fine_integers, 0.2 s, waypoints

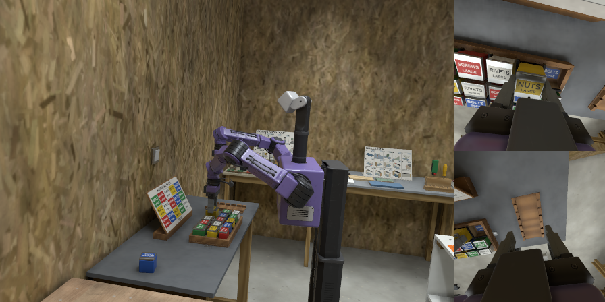R 451 -423 220, 0 0 -100, -13 -99 0, 64. L 444 -105 90, 0 2 -100, -13 -99 -2, 55. Base. Camera 232 1721 682, 8 -98 -16, -99 -9 5
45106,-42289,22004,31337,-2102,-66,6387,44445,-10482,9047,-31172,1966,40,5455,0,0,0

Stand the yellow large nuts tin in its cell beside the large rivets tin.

45157,-42256,21991,31332,-2102,-64,6387,44655,-10588,6226,-31081,1967,-8,5255,-9,0,-5
